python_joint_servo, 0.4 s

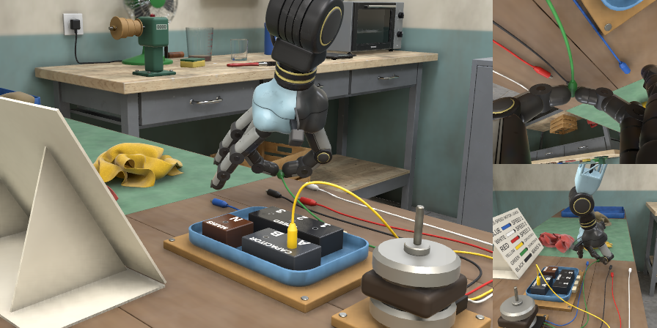R joints 7 59 -3 97 -44 33 55, 702 -219 63, -9 -41 -91, 92 -39 8, 4, tips 0 -17 158, 30 97 176, 0 10 161, -30 96 176. Torso joints 663. Base. Camera 1173 658 333, -41 -88 -25, -91 42 1
arm.servo_j([0.121, 1.036, -0.049, 1.696, -0.761, 0.581, 0.956])
arm.gripper.move(0.004)
arm.move_thumb(0.000, -0.017, 0.158)
arm.move_index(0.030, 0.097, 0.176)
arm.move_middle(0.000, 0.010, 0.161)
arm.move_ring(-0.030, 0.096, 0.176)
torso.move(0.663)
base.move(0.000, 0.000, 0.000)

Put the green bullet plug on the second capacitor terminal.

arm.servo_j([0.383, 0.934, 0.191, 1.708, -0.454, 0.549, 0.449])
arm.gripper.move(0.000)
arm.move_thumb(0.000, -0.002, 0.148)
arm.move_index(0.030, 0.094, 0.176)
arm.move_middle(0.000, -0.014, 0.144)
arm.move_ring(-0.030, 0.095, 0.176)
